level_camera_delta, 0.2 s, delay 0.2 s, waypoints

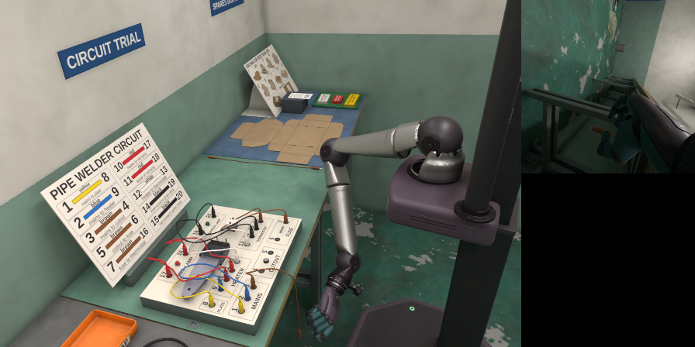R 72 1026 839, -82 56 -14, 17 0 -99, 14, tips 17 27 107, 18 68 108, 6 44 75, -10 40 66, -22 39 60. Base. Camera 1591, -3 50 87, 100 7 0

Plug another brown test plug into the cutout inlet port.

R494504500500500500493t500506498i500494498m500500498r500500499l501501498 B500501500
